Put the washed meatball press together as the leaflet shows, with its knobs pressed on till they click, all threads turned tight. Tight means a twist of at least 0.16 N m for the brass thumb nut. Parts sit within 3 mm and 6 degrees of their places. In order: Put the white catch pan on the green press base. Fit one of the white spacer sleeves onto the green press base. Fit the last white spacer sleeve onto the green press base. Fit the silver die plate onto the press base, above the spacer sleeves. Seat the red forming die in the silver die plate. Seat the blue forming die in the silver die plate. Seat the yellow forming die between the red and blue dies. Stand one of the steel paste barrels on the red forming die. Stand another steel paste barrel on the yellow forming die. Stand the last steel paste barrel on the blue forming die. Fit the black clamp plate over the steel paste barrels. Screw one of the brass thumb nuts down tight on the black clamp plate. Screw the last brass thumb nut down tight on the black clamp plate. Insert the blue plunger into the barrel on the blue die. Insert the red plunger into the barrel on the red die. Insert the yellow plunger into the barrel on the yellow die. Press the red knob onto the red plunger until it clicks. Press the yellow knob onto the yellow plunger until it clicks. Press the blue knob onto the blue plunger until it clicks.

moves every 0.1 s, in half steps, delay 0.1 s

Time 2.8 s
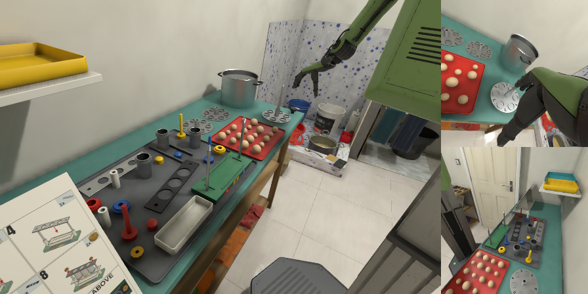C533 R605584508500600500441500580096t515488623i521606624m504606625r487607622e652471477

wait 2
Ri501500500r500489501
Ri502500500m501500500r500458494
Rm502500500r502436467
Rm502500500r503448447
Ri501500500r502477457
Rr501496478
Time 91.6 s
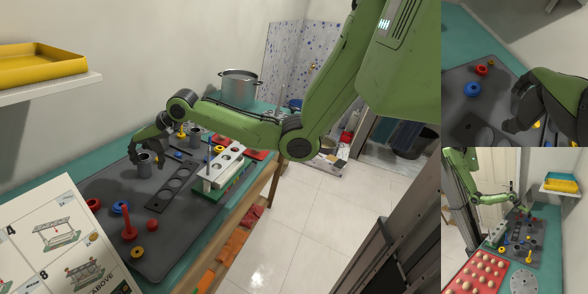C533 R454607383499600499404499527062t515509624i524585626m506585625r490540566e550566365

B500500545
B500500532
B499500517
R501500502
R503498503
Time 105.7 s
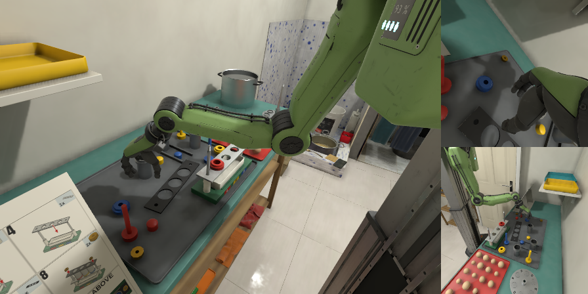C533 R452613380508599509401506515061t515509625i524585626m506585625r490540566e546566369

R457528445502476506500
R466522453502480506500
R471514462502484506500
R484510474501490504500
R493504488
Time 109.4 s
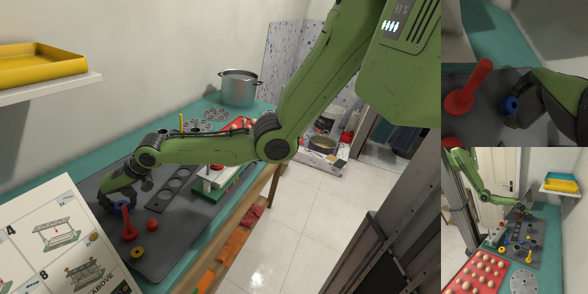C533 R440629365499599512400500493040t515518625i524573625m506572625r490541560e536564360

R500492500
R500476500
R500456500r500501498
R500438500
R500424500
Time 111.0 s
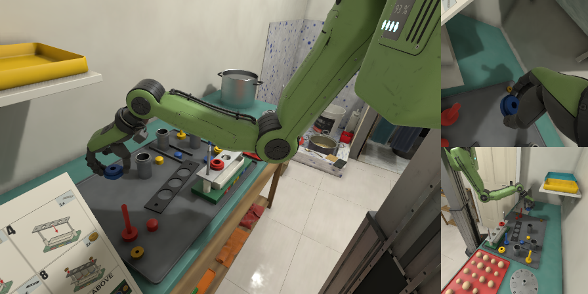C533 R440597365499599512400500494040t515518625i524573625m506572625r490542556e536564360

B500500481
R500500500500502500500 B500500462
R501500502 B500500448
R503500503 B500500446
R501500501500500500500 B500500455
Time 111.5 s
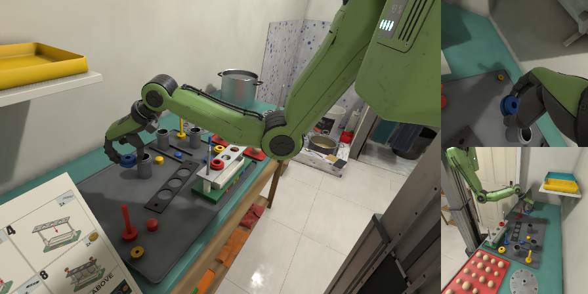C533 R447597381501599512400500505040t515518625i524573625m506572625r490542556e540564364

B500500473
hold
R497500495
hold
Rt501524494i498488498m500488496r500501500
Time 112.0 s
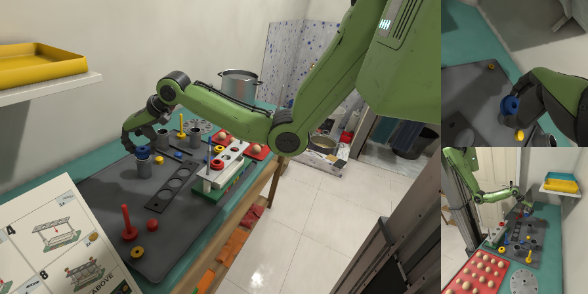C533 R452597389502599512401500512040t515518625i524573625m506572625r490542556e545564367

hold
hold
R520506514498508499500
R541514529498516496500
R562522544497524495500
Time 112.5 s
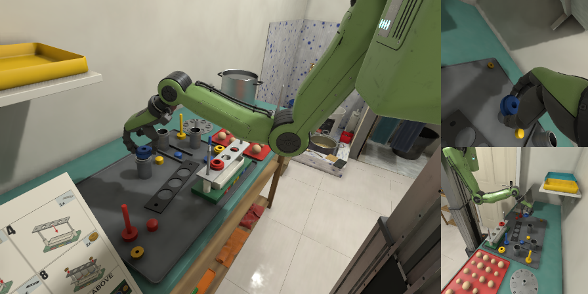C533 R454598391503599511401501515040t515518624i524573626m506572625r490543556e546564368

R574522552497528495500
R583520557498530496500
R589516556500532494500
R591512556500532494500
R591506553501532496500
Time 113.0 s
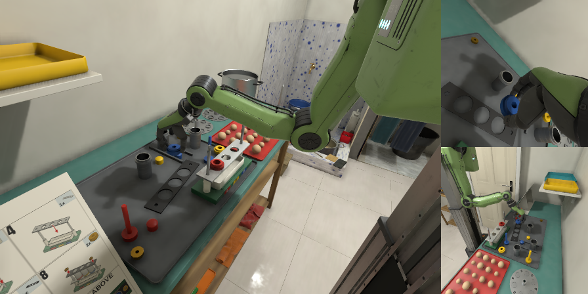C533 R475603404510599507409506540040t515518624i524573626m506572625r490543556e562566377

R595502551501534498500
R597496550501534498500
R598490546503534500500
R597484540504532501500
R598478536504532501500
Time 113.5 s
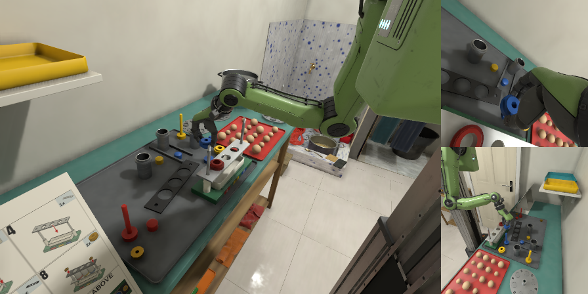C533 R500602416512599506425505566040t515518624i524573626m506572625r490543556e584562390

R598472530506530502500
R590478521505522504500
R575492513503510505500
R545512506502496504500
R516528500500484500500
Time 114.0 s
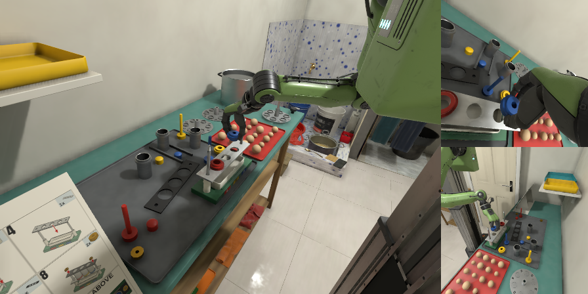C533 R522598422509599508437500578040t515518624i524573626m506572625r490543556e606547405

R501532498501482498500
R498528499500484500500
R500516497500490500500
R501506498
Rt500524495
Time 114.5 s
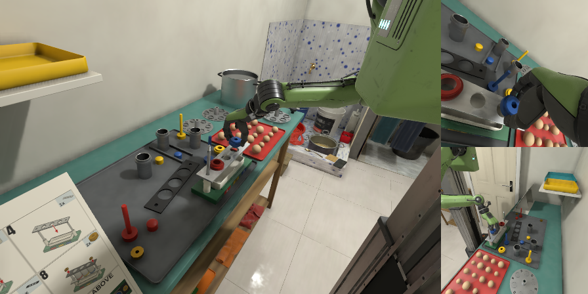C533 R523604422509599509428500570040t515518624i524573626m506572625r490543556e610545405

hold
R498502499
R498506499497504500500
R498508499496508502500
R500510497
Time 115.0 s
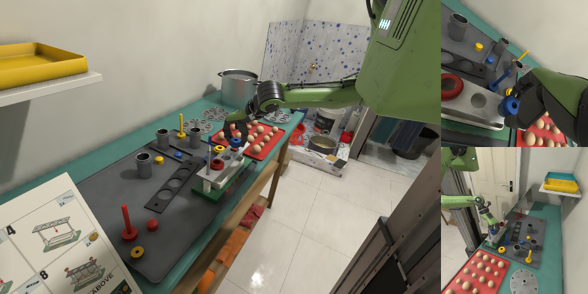C533 R522605422509599508430500571040t514518624i524573626m506572625r490543556e610545404

R500512500497502500500
R500512500
R500512500
R498512499
R498512499499498502500
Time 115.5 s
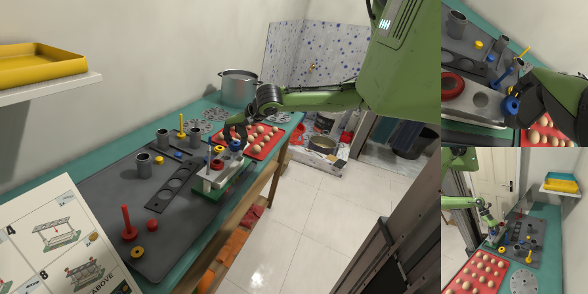C533 R522608422508599506431502572040t514518624i524573626m506572625r490543556e609547403

R500510497499496502500
R501510498500496500500t503525494
hold
hold
Rt502523495i499489498
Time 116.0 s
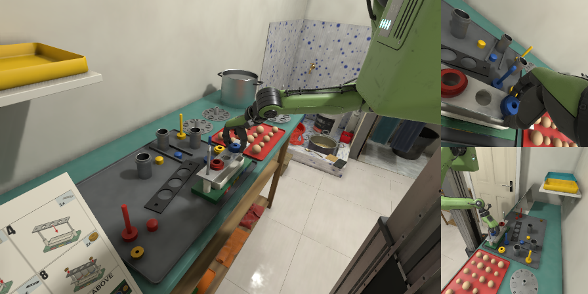C533 R522610421508600506429502571040t515518624i523573626m506572625r490543556e610548401

Rt501511498i499495499m500494498
Rt499500500i500501500m500501500
Rt500499500i500502500m500502500
Rt500498500i500503500m500503500
Rt500497500i500504500m500503500
Rt500492500i500510500m500509500r500499503
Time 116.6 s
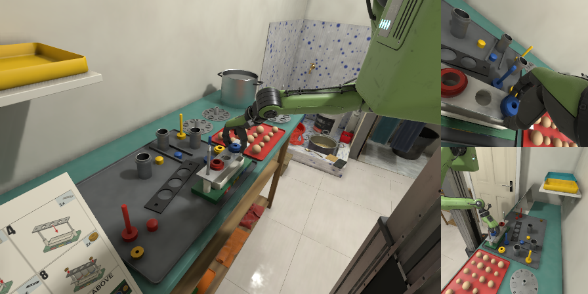C533 R522610422508600506429502571045t515515624i524575626m506575625r490543556e610548401

Ri500512500m500509500r500499505
Rt500496500i500507500r500499505
Ri500502500r500499505
R500500500i500499500r500499505
Rr500498504
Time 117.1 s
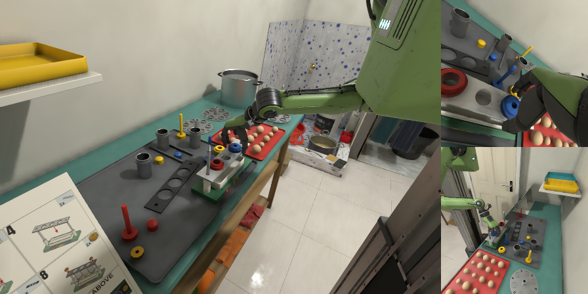C533 R522610422508600506429502571062t515508624i524586626m506584625r490542562e610548401

hold
R500490500500504500500
R500476500500510500500
R500462500500516500500
R498452499500524500500
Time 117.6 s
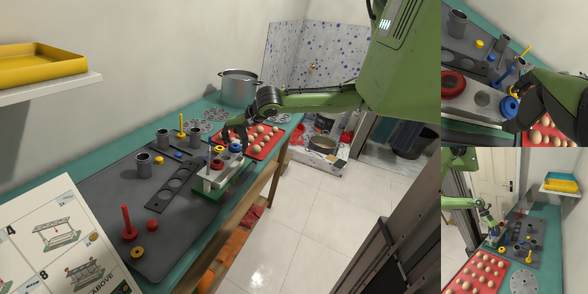C533 R522608422508600505432502573062t514508624i524585626m506584625r490540566e609547402

R497446500500530500500
R497442500500534500500
R499442502501538498500
R499442502501538498500
R499446502500538500500
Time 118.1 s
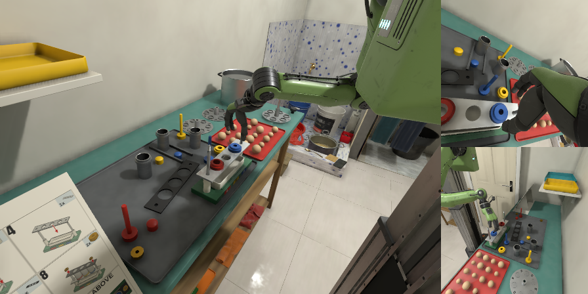C533 R522593422509600503457502590062t514508624i524585626m506584625r490540566e602549405

R499450504500538500500
R492470522501538498500
R480496549501536498500
R472524568501530498500
R472542576501522498500
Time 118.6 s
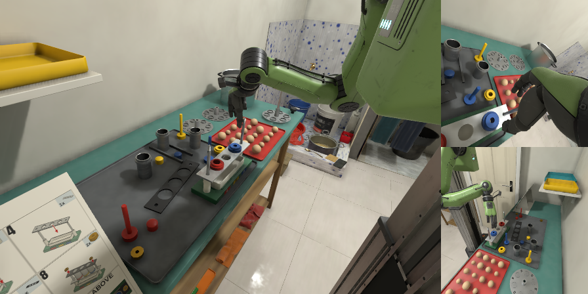C533 R520585426510600500486501599062t514508624i524585626m506584625r490540566e592551407

R479550574501516498500
R487546568501512498500
R493536555503510500500
R497528544503508500500
R500518528
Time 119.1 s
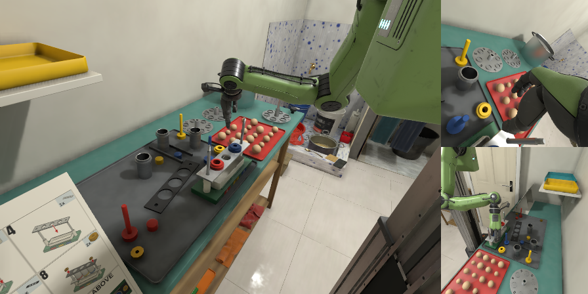C533 R515596443511599499501501600062t514508624i524585626m506584625r490540566e584552408

R500508513
hold
hold
hold
hold
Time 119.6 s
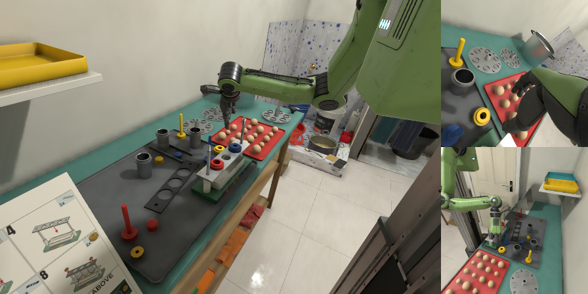C533 R515599447511599500503500600062t514508624i524585626m506584625r490540566e583552409

B499500501
B491500511
B478499529
R501498498 B463498549
R504496496 B454498560
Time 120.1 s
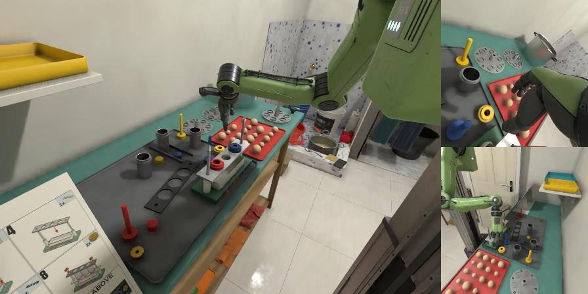C533 R512599441512599500495500600062t514508624i524585626m506584625r490540566e583552407

B450497562
R501498499500500500500 B453497560
B462498550
B475499531
R497504502 B489500513
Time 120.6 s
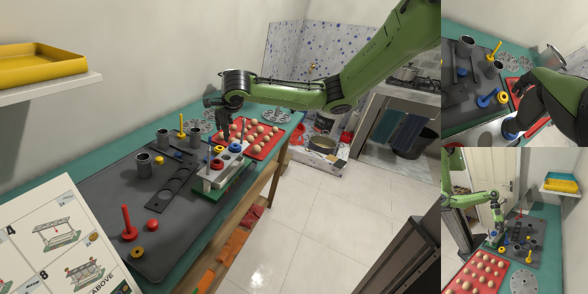C533 R511598423511599502477500597062t514508624i524585626m506584625r490540566e586552403

hold
hold
hold
hold
hold
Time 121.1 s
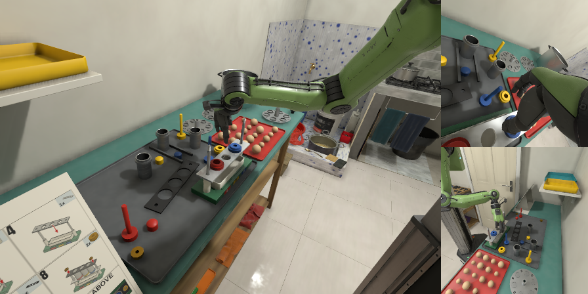C533 R511599422511599503476500597062t514508624i524585626m506584625r490540566e586552403

R496514515
R491532533500502500500
R488546550500504500500
R490552556500504500500
R495554559500504500500
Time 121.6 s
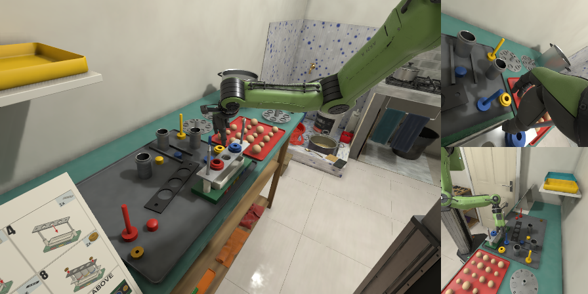C533 R509606429511599503478500598062t514508624i524585626m506584625r490540566e585552403

R501552558
R506544551500502500500
R509538545500502500500
R509530538500502500500
R506524530501502502500
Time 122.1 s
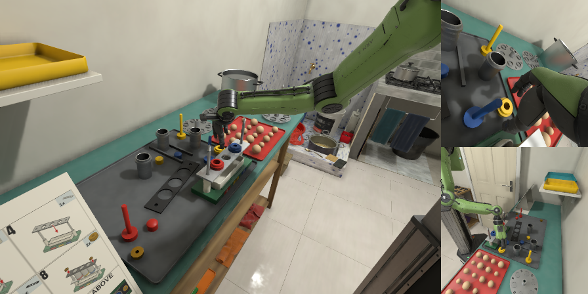C533 R510618442512599502480500598062t514508624i524585626m506584625r490540566e580551403

R504512517
hold
hold
hold
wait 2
R500508500499494498500
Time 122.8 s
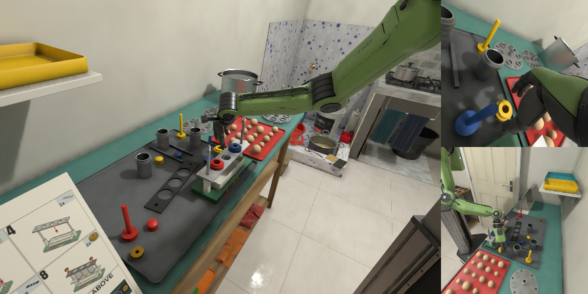C533 R510621445511599502481500598062t514508624i524585626m506584625r490540566e580551403

R500516500499486498500
R500522500500478500500
R502524499500476500500
R502526499500476500500
R499524498500480500500
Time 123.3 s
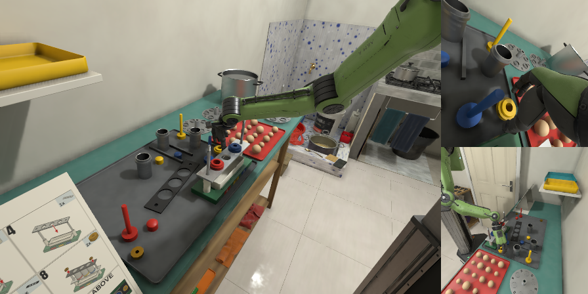C533 R510625445512599504466500594062t514508624i524585626m506584625r490540566e581552403

R499520498500484500500
R499514498500488500500
R502508499
hold
hold
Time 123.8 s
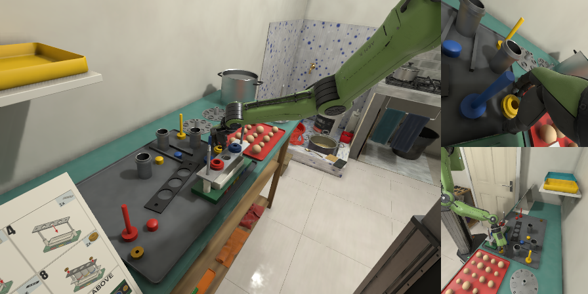C533 R510630445511599505456500590062t514508624i524585626m506584625r490540566e582552402

hold
R498498501t501505500i500496500m500495500
R498498501501500502500
Ri500496500m500495500
R500500500t500504500i500496500m500495500
Rt500504500i500495500m500495500
Rt500504500i500495500m500495500
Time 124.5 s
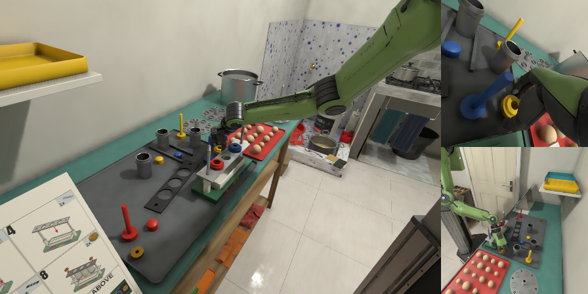C533 R510629446511599505456500590051t515513624i523581626m506579625r490540566e582552402

Rt500504500i500495500m500495500
Rt500504500i500494500m500498500
Rt500499500i500494500m500501500
Rt500501500i500499500m500499500
Rt500510499i500496499m500494499r500500499
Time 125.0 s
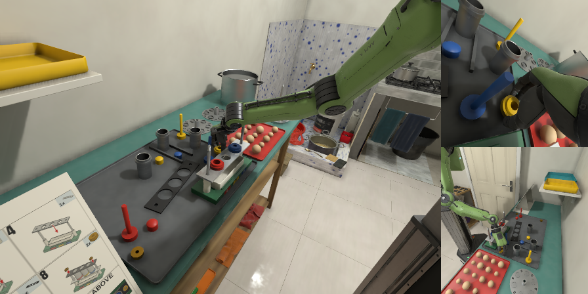C533 R510629446511599505456500590044t515516625i524574626m506575626r490540566e582552402

Rt501520496i499492498m500490497r500500497
Rt502525494i499489497m500489496
Rr500500497
Rt502524494i499488497m499487496r500500497
hold
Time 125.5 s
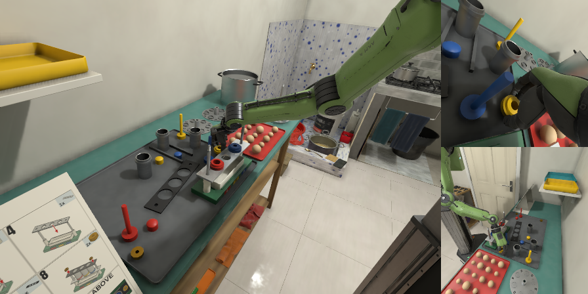C533 R510629446511599505456500590040t516518624i524573625m506574625r490540562e582552402

Rr500500497
hold
Rr500501497
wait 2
R500490500500506500500t501524495r500501499
R500480500500514500500
